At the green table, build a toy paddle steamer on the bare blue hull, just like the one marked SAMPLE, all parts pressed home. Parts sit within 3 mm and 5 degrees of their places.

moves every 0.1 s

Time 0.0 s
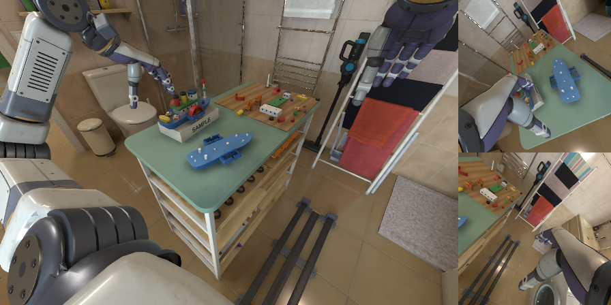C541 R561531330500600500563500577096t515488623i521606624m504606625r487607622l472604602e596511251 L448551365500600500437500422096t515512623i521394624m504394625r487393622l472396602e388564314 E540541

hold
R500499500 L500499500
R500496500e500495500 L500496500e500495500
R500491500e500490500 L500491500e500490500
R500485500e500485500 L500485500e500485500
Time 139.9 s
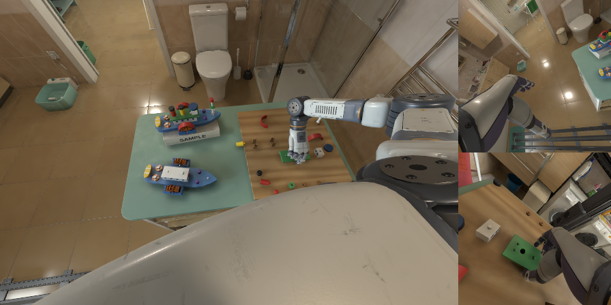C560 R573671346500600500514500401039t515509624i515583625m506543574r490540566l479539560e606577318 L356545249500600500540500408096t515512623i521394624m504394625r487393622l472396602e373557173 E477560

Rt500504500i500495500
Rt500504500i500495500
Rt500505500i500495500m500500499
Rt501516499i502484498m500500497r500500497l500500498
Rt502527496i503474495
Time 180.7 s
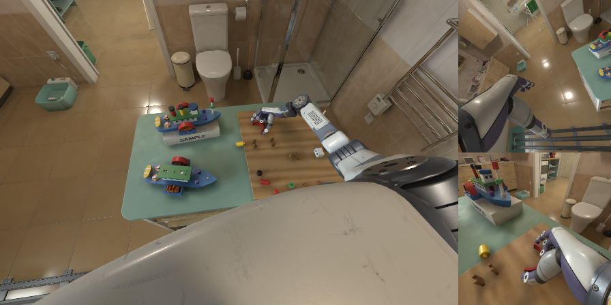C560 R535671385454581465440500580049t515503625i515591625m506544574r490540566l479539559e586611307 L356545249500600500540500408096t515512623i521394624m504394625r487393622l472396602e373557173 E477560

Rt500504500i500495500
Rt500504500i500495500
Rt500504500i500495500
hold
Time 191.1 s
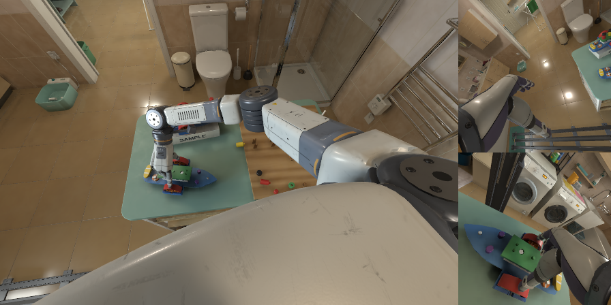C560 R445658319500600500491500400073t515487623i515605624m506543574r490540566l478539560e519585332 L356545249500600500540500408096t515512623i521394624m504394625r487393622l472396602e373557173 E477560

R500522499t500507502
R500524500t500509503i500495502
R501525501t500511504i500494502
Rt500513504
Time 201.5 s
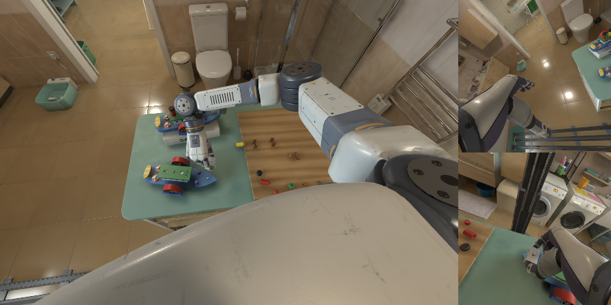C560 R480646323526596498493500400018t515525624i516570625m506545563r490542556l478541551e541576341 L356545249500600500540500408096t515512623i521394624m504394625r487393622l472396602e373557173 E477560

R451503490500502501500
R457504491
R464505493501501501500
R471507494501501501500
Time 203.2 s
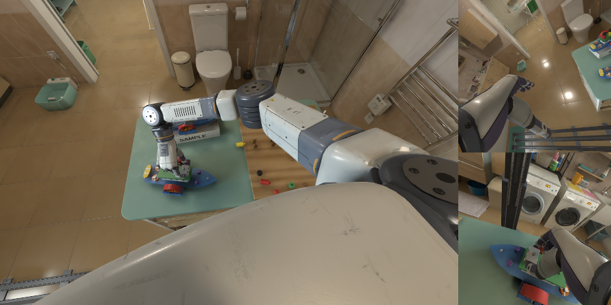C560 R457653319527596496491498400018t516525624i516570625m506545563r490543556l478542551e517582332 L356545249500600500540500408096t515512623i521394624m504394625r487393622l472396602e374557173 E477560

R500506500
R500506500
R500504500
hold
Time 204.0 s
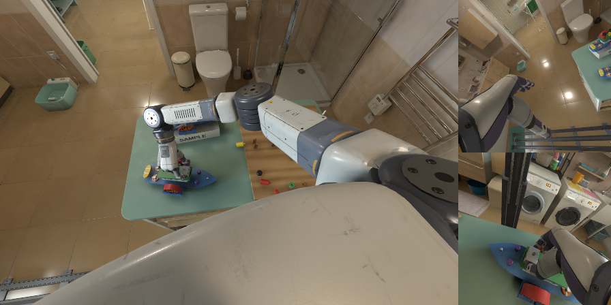C560 R457655319527596496491498400018t516524624i515570625m506545563r490543556l478542551e516583331 L356545249500600500540500408096t515512623i521394624m504394625r487393622l472396602e373557173 E477560

Rt500497500i501503500
Rt500495500i501505500
Rt500491500i500508500m500499505r500498503l501498502
Rt499493500i499505500m500498507r500497504l500499503
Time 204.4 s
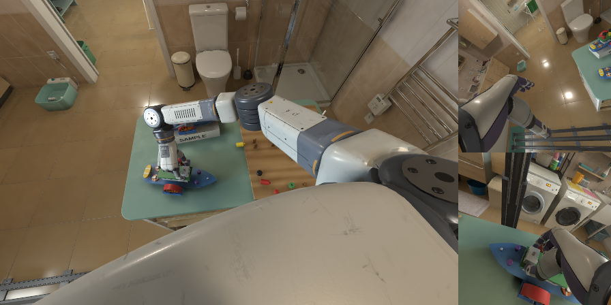C560 R457655319527596496491498400026t516519624i516576625m506544564r490542557l478542551e516583331 L356545249500600500540500408096t515512623i521394624m504394625r487393622l472396602e373557173 E477560

Rt499496500i499502500m500498508r500498506l500499504
Rm500500506l500499503
R500495500m500501504r500500503l501498504
R501489500r500500502l501498503
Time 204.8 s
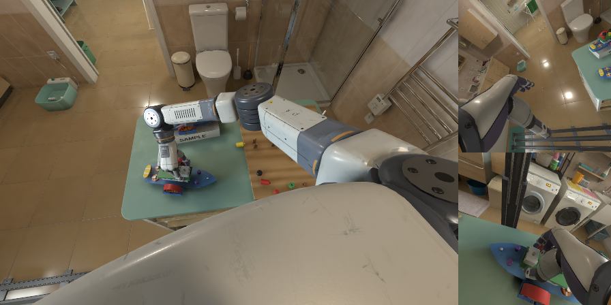C560 R457655318527596496491498400031t515515624i515578625m506543573r490540562l478540556e516583331 L356545249500600500540500408096t515512623i521394624m504394625r487393622l472396602e373557173 E477560

R505482504500500501500t500501500r500500502l501499503e511489509
R512480509500500503500t500505500i500495500m500500501r500500503l500500502e520486514
R524482518501500507500e537488518
R536488525501499510500t500505500e551492518
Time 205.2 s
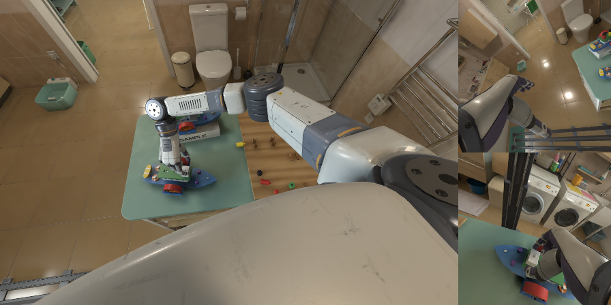C560 R461648322523597497492499400026t515518624i515574625m506544574r490540566l478539559e524578336 L356545249500600500540500408096t515512623i521394624m504394625r487393622l472396602e374557173 E477560

R545493531501498513500i500497500e562493516
R548496533501498516500t501509499i501491499m500500498r500500498l501501499e565494512
R550498534501498518500t500503500i500497500m499500500r499500500l501500500e569495506
R549499533501497519500t500499500i500501500m500500501r500500501e566497500
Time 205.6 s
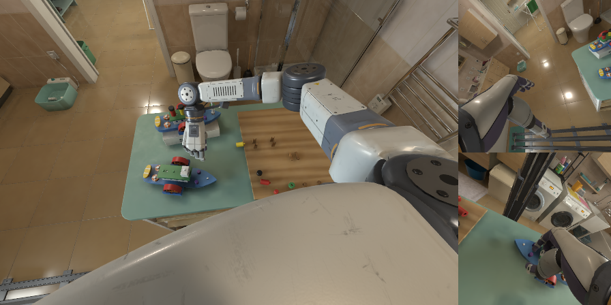C560 R475645333506600499494499400017t515524624i516569625m506543573r490540565l479539559e549576341 L356544249500600500540500408096t515512623i521394624m504394625r487393622l472396602e373557173 E477560

R548501532501497519500r500500501e563499494
R548503532501497519500e558500490
R547506533501497519500t500499500e552501487
R547510533501497519500e545503485
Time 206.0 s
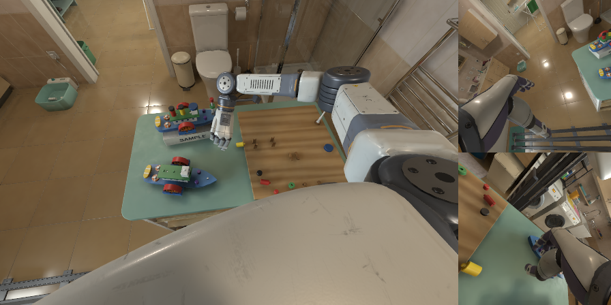C560 R495646347477597500499499400022t515521624i515572625m506543575r490540566l479539559e572576339 L356545249500600500540500408096t515512623i521394624m504394625r487393622l472396602e373557173 E477560

R544515530500498517500e534506486
R539519527500498515500e522509488
R531523522500498512500e512510491
R522526516501499509500
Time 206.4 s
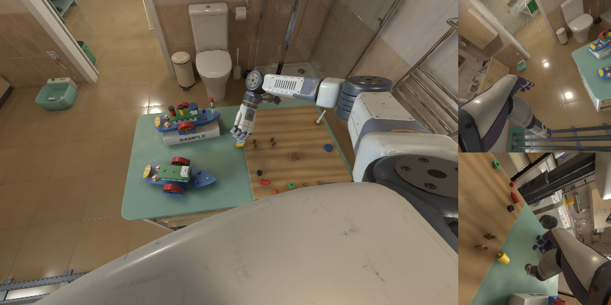C560 R510653358457590499501499400022t515521624i515572625m506543575r490540566l479539559e582579334 L356544249500600500540500408096t515512623i521394624m504394625r487393622l472396602e373557173 E477560

R513526510501499507500
R508523506501499505500
R504517502500499503500
R502513501
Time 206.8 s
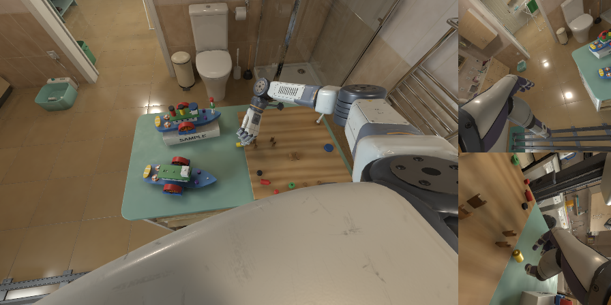C560 R514661361450587499503500400022t515521624i515572625m506543575r490540566l479539559e581583332 L356544249500600500540500408096t515512623i521394624m504394625r487393622l472396602e373557173 E477560

R500507500
hold
hold
hold
R500503500
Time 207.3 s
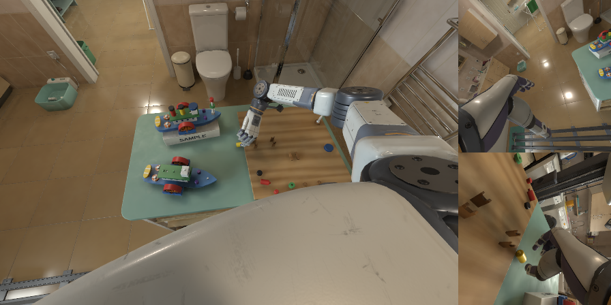C560 R514663361450587499503500400022t515521624i515572625m506543575r490540566l479539559e580584332 L356544249500600500540500408096t515512623i521394624m504394625r487393622l472396602e373557173 E477560

R500507499
R500512499500500501500
R500515499500501501500
R500515499
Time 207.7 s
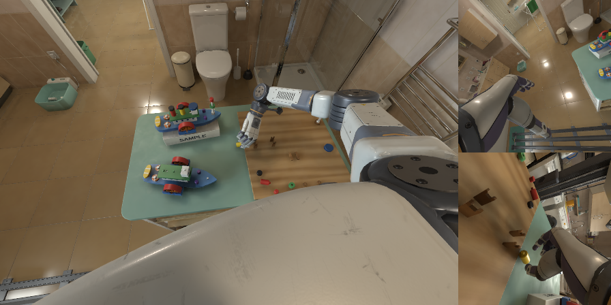C560 R514667361449586499502500400022t515521624i515572625m506543575r490540566l479539559e579587332 L356544249500600500540500408096t515512623i521394624m504394625r487393622l472396602e373557173 E477560

R500514499t500505500i500496500
R500511500
R500508500
Rt500504500i500496500
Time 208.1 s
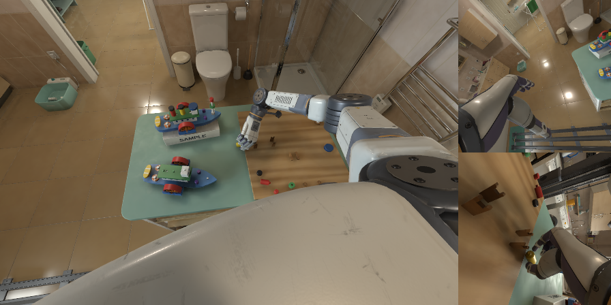C560 R514672360449586499502500400016t515526624i516568625m506543575r490540566l479539559e577589331 L356544249500600500540500408096t515512623i521394624m504394625r487393622l472396602e373557173 E477560

R500502500t500504500
Ri500496500
Rt500504500i500496500
Rt500504500i500496500
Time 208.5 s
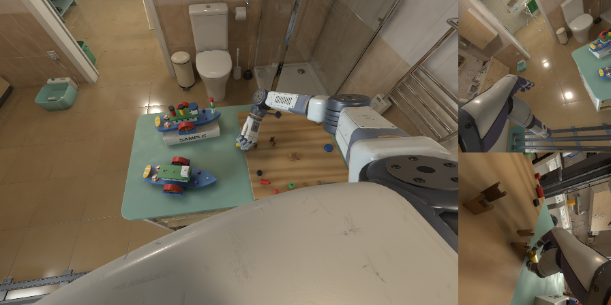C560 R513672360449586499502500400010t515529624i516565625m506543575r490540566l479539559e576589331 L356544249500600500540500408096t515512623i521394624m504394625r487393622l472396602e373557173 E477560

Rt500501500i500496500
Rt500504499i500495499m500500499
Rt501510497i501490497m500500497r500500497l500500498
Rt501516495i502486495
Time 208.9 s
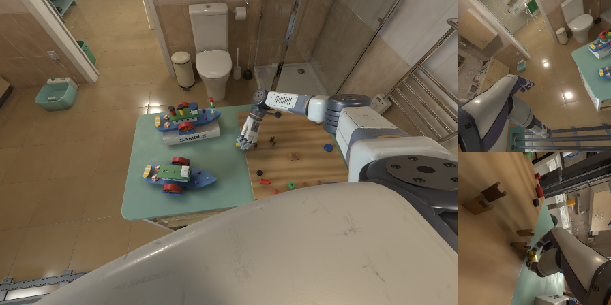C560 R514672360449586499502500400008t515530624i515563625m506544574r490540565l479539559e576589331 L356544249500600500540500408096t515512623i521394624m504394625r487393622l472396602e373557173 E477560

R500497500m500500497r500500497l501500497
R500491500500500499500t501516495i502485495m500500497r500500497l501501497
R499482500500502497500m500500497r500500497e509486503
R497472499500506495500m500500497r500500497l500500498
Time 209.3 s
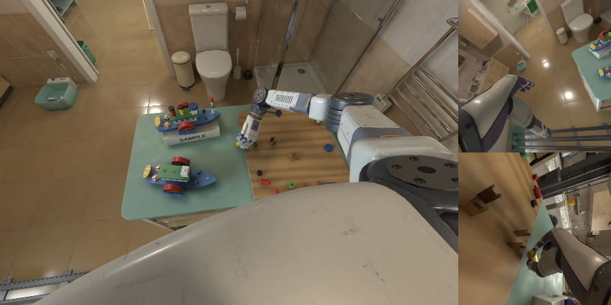C560 R513669360451587499501500400007t515531624i515562625m507544570r490540561l479540555e578587331 L356544249500600500540500408096t515512623i521394624m504394625r487393622l472396602e373557173 E477560

R494465496500509492500m500500497r500500497l500500498
R490461493499512489500
R485461491498514487500m500500497r500501497l500501498
R481464490497515487500
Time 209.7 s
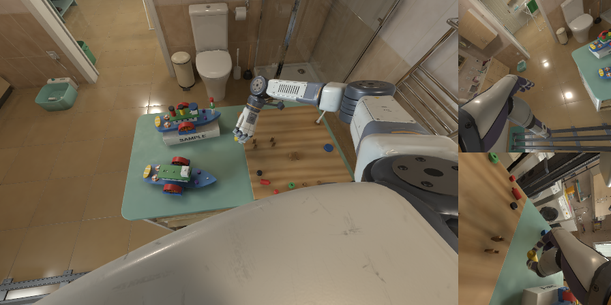C560 R511657359461592505489500401007t515531624i515562625m507544567r490540559l479540553e584579333 L356545249500600500540500408096t515512623i521394624m504394625r487393622l472396602e373557173 E477560

R477469488497516486500m500500497l500501498e497483508
R474475487496516486500e491485509
R473479486495516487500m500501498r499501499l500501499
R472483486494515487500
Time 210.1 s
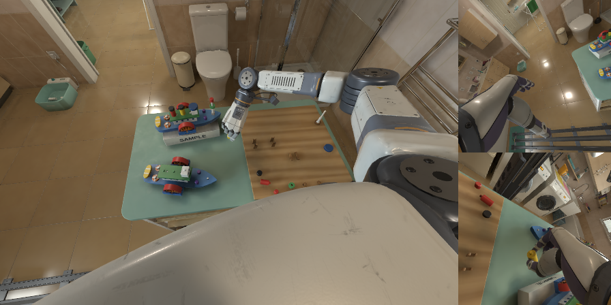C560 R502645354482598507466500406007t515531624i515562625m507544564r490541557l478541551e581574336 L356545249500600500540500408096t515512623i521394624m504394625r487393622l472396602e374557173 E477560

R472487486494516487500
R471490486493516487500r500502499
R472492486493516488500
R472494486492515488500e474497509
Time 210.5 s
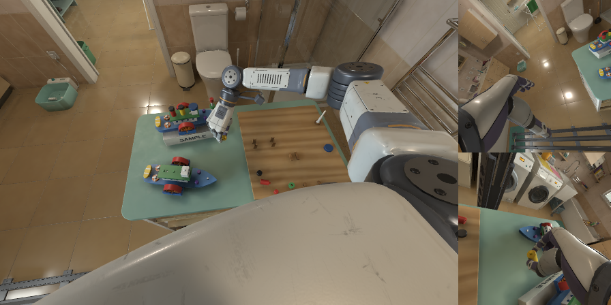C560 R492641348500600500447500415008t515531624i515562625m507545563r490543556l478542551e573573339 L356545249500600500540500408096t515512623i521394624m504394625r487393622l472396602e373557173 E477560

R473496486491515489500e474497508
R472497487491516489500
R472498487491516490500
R472499486490516490500
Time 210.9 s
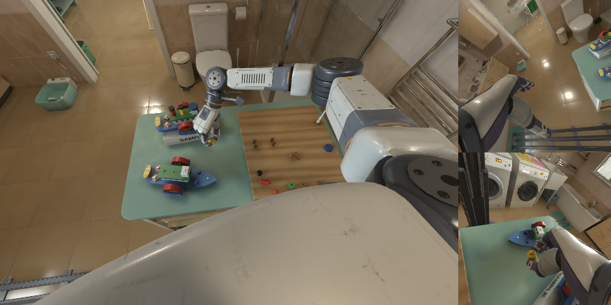C560 R481639342514598487431500428008t515531624i515562625m507545563r490543556l478542551e563572342 L356545249500600500540500408096t515512623i521394624m504394625r487393622l472396602e373557173 E477560

R473501486489515491500
R472501486489515491500
R471502486489516492500
R471502486488516493500e478506499
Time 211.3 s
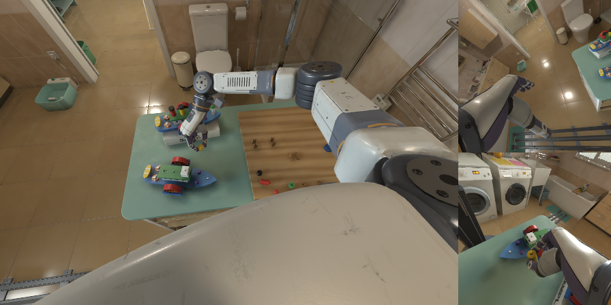C560 R471639336521593469417500444008t515531624i515562625m507545563r490543556l478542551e553575342 L356545249500600500540500408096t515512623i521394624m504394625r487393622l472396602e373557173 E477560

R471503485487516493500
R470504485487515494500
R469505484487515494500
R469506484488515495500
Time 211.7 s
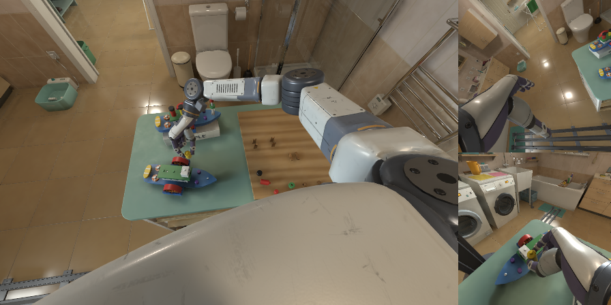C560 R459641329521583449407500462008t515531624i515562625m507545563r490543556l478542551e544579340 L356545249500600500540500408096t515512623i521394624m504394625r487393622l472396602e373557173 E477560

R469508484489514496500
R472510484490512498500
R475513486491510499500e484513492
R480516489493508499500
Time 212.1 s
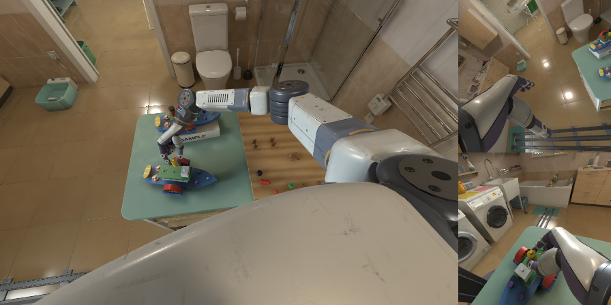C560 R448644322514574435402500478008t515531624i515562625m507545563r490543556l478542551e538585337 L356545249500600500540500408096t515512623i521394624m504394625r487393622l472396602e373557173 E477560

R487516493495506499500
R494514496497504499500
R498510499
hold
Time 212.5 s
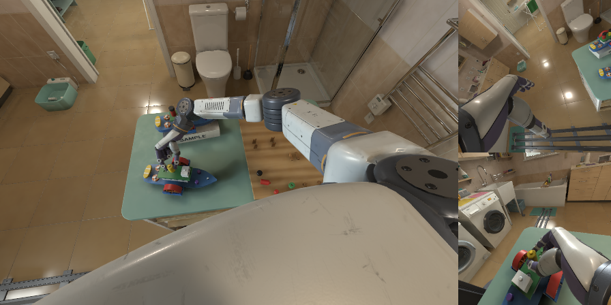C560 R444649320512571430401500484008t515531624i515562625m507545563r490543556l478542551e534589334 L356545249500600500540500408096t515512623i521394624m504394625r487393622l472396602e374557173 E477560

hold
hold
R501502500500500502500
R501503501499500503500
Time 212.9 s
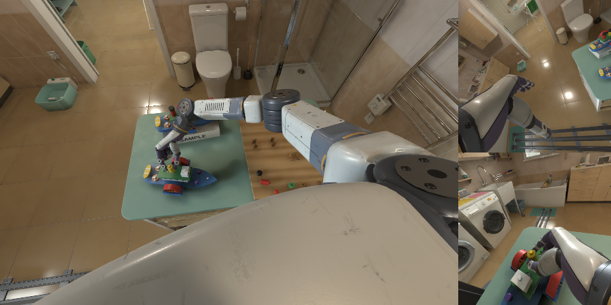C560 R445650320511571430401499484008t515531624i515562625m507545563r490543556l478542551e534589334 L356545249500600500540500408096t515512623i521394624m504394625r487393622l472396602e374557173 E477560

R502504501499500503500
R501504501
R500504500
R499505500
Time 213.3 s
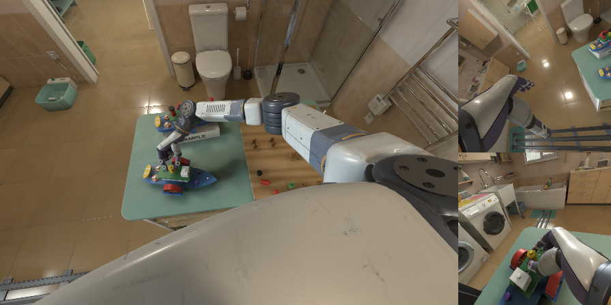C560 R445651320509571430401497484008t515531624i515562625m507545563r490543556l478542551e535591333 L356545249500600500540500408096t515512623i521394624m504394625r487393622l472396602e373557173 E477560

R499506500
R500506500
R500504500
hold
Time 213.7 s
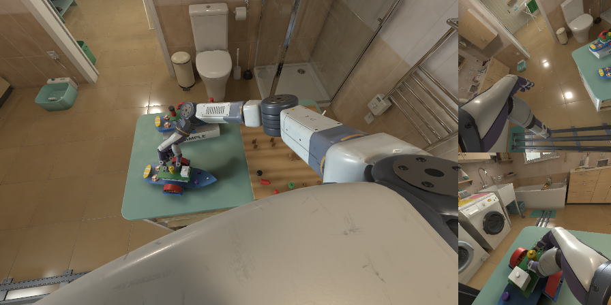C560 R445653321509571430401497484008t515531624i515562625m507545563r490543556l478542551e534592333 L356545249500600500540500408096t515512623i521394624m504394625r487393622l472396602e373557173 E477560

R500501500
hold
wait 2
Re502511494
R500500500e503519489
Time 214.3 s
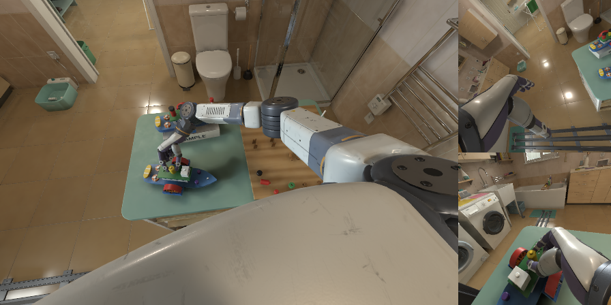C560 R445653321509571430401497484007t515531624i515562625m507545563r490543556l478542551e534593332 L356545249500600500540500408096t515512623i521394624m504394625r487393622l472396602e373557173 E477560

Rt500516495i503485495e502522486
Re500521485
Re498520484
Re497520483
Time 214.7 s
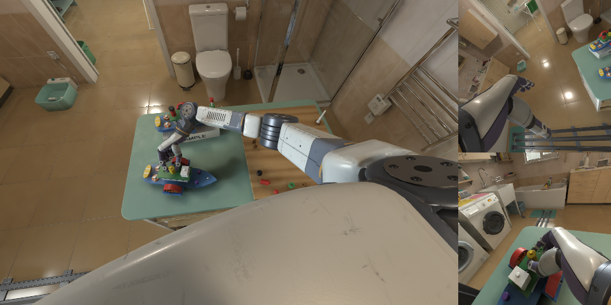C560 R445653321509570430401497484007t515531624i516562625m507545563r490543556l478542551e534602326 L356545249500600500540500408096t515512623i521394624m504394625r487393622l472396602e373557173 E477560

Re495519483
Re493518482
Re492517481
Re491516481
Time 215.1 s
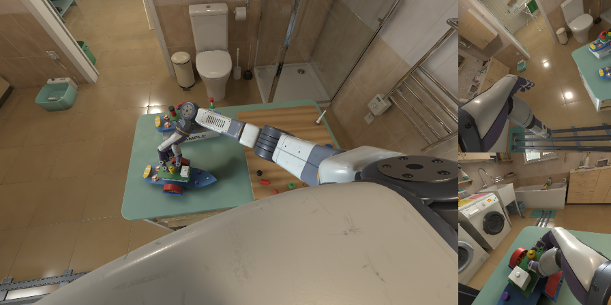C560 R445654320509570430401497484007t514531624i516562625m507545563r490543556l478542551e532609319 L356545249500600500540500408096t515512623i521394624m504394625r487393622l472396602e373557173 E477560

hold
hold
hold
Rt501512497i501489497
Rt500504499i500496499
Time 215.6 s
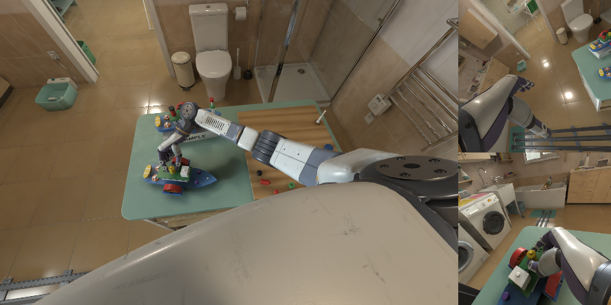C560 R445653320509570430401497484007t514531624i516562625m507545563r490543556l478542551e531611316 L356545249500600500540500408096t515512623i521394624m504394625r487393622l472396602e373557173 E477560

Rt500499500i500501500
Rt500497500i500503500
Rt500495500i501505500
Rt500493500i500506500m500499505r500498504l500499504
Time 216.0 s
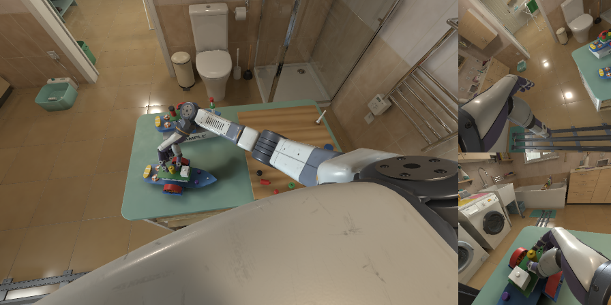C560 R445653320509570430401497484012t514529624i516566626m507545563r490543556l478542551e531611316 L356545249500600500540500408096t515512623i521394624m504394625r487393622l472396602e373557173 E477560

Rt500495500i499504500m500498507l500499503
Rm500498508r500498507l501498506
R500499500t501500500m499500506r500500504l500499503
R500493500r500500502l500500503
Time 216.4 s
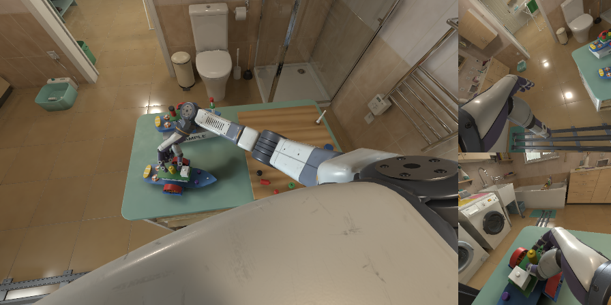C560 R445653320509570430401497484018t514524624i515570626m507543572r490541562l478539556e531611316 L356545249500600500540500408096t515512623i521394624m504394625r487393622l472396602e373557173 E477560

R501487500t501497500i500503500r500500502l500500502
R508480500500498503500t500497500m500500502r500500502
R517479499500497506500
R529483498501494511500r500500502l501500501
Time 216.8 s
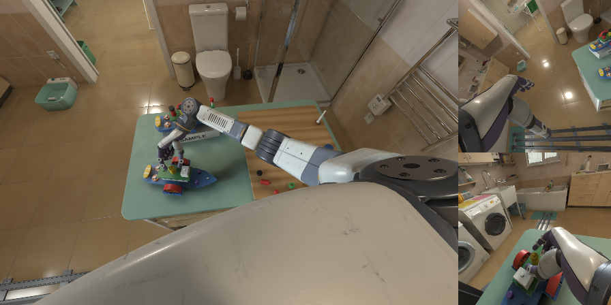C560 R447648320509571430402495482021t515522624i516572626m506543574r490541564l478539558e535611317 L356545249500600500540500408096t515512623i521394624m504394625r487393622l472396602e374557173 E477560

R538489497501493516500
R542494496502492519500
R542496496503492520500r500499501
R538497496504493520500
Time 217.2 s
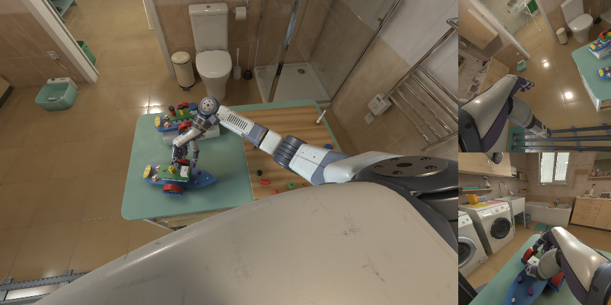C560 R462644319498574433408472472022t515521624i516573626m506543574r490541566l479539559e549616314 L356545249500600500540500408096t515512623i521394624m504394625r487393622l472396602e373557173 E477560

R537498497505494520500
R536499496506495520500
R535499496507496519500
R534500496508496519500
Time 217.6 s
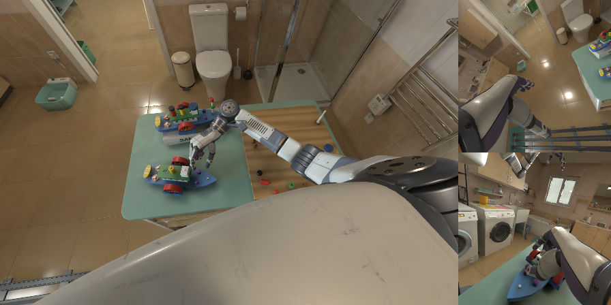C560 R474643318484577438419454464022t515521624i516573626m506543574r490540566l479539559e563619308 L356545249500600500540500408096t515512623i521394624m504394625r487393622l472396602e374557173 E477560

R534500496510497519500
R533500496511498518500
R533500496512499517500
R532500496513499516500
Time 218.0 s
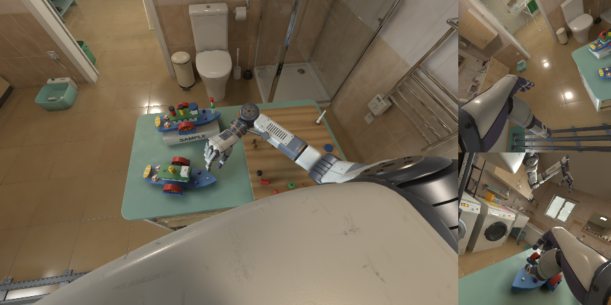C560 R488643317464578449436440453022t515521624i516573626m506543574r490540566l479539559e576620300 L356545249500600500540500408096t515512623i521394624m504394625r487393622l472396602e373557173 E477560

R532500496515499516500
R532501495516498514500
R532501495517498513500
R532501495517498512500
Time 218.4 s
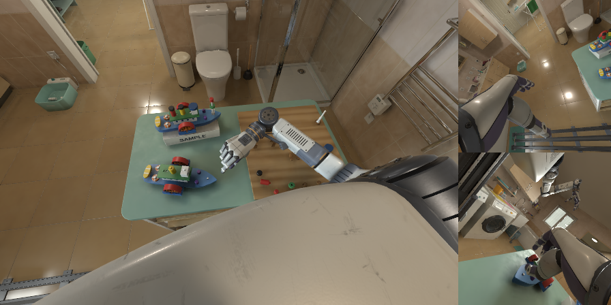C560 R500643316449579465449440439022t515521624i516573626m506543574r490540566l479539559e589618292 L356545249500600500540500408096t515512623i521394624m504394625r487393622l472396602e373557173 E477560

R532502495518498511500
R533503495518498510500
R533504495519497509500
R533505496519496508500
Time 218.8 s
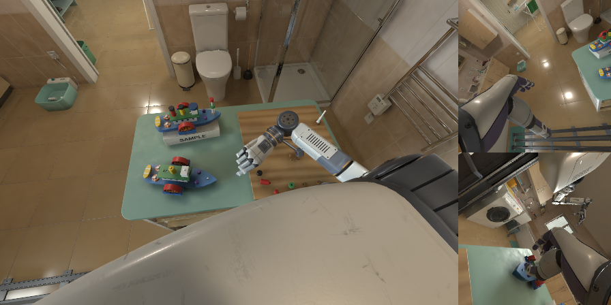C560 R512644315438577483459450424022t515521624i516573626m506543574r490540566l479539559e600614283 L356545249500600500540500408096t515512623i521394624m504394625r487393622l472396602e373557173 E477560

R533507496520495506500
R534509496520495505500
R534511495520494504500
R533515495519493503500
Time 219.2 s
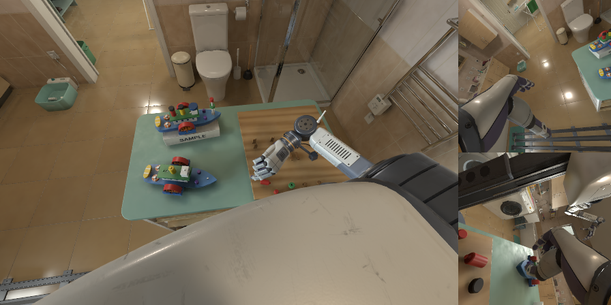C560 R525647314433574500467470411022t515521624i516573626m506543574r490540566l479539559e609609274 L356545249500600500540500408096t515512623i521394624m504394625r487393622l472396602e373557173 E477560

R531518496519492502500
R527521497516492501500
R521523498514493500500
R515524498511494500500
